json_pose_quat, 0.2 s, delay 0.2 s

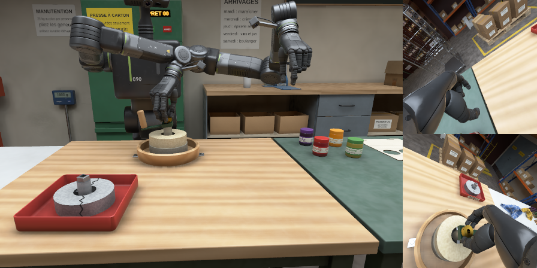R 343 88 142, 0 0 -100, 81 -58 0, 28, tips 15 25 124, 24 67 125, 6 68 125, -11 43 56, -22 41 51. L 470 451 272, 0 0 -100, -100 0 0, 33, tips 15 -13 124, 15 -80 125, 6 -43 74, -10 -41 66, -21 -39 60. Camera 1224 105 326, -96 11 -27, 11 99 0
{"right": {"position": [0.343, 0.088, 0.142], "rotation": [0.001, 0.889, 0.458, 0.000], "gripper": 0.028, "thumb": [0.015, 0.025, 0.124], "index": [0.024, 0.067, 0.125], "middle": [0.006, 0.068, 0.125], "ring": [-0.011, 0.043, 0.056], "little": [-0.022, 0.041, 0.051]}, "left": {"position": [0.470, 0.451, 0.272], "rotation": [0.000, -0.707, 0.707, 0.000], "gripper": 0.033, "thumb": [0.015, -0.013, 0.124], "index": [0.015, -0.080, 0.125], "middle": [0.006, -0.043, 0.074], "ring": [-0.010, -0.041, 0.066], "little": [-0.021, -0.039, 0.060]}}

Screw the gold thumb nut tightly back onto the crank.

{"right": {"position": [0.344, 0.087, 0.142], "rotation": [-0.001, 0.598, 0.801, -0.002], "gripper": 0.040, "thumb": [0.014, 0.019, 0.124], "index": [0.024, 0.073, 0.125], "middle": [0.006, 0.074, 0.125], "ring": [-0.011, 0.042, 0.061], "little": [-0.021, 0.040, 0.055]}, "left": {"position": [0.470, 0.450, 0.272], "gripper": 0.034, "middle": [0.006, -0.044, 0.073], "ring": [-0.010, -0.040, 0.065], "little": [-0.021, -0.039, 0.059]}}
